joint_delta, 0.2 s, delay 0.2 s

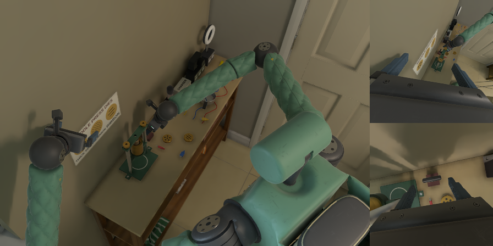R joints 89 31 -106 112 -125 62 70, 756 16 103, 43 18 -88, 38 -92 0, 82. L joints 43 62 5 126 -81 90 -4, 601 390 561, 55 -58 -60, -78 -62 -11, 110. Torso joints 677. Camera -99 565 1467, 45 -41 -80, -64 -77 3

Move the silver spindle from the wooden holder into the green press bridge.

R475486497465484484491500
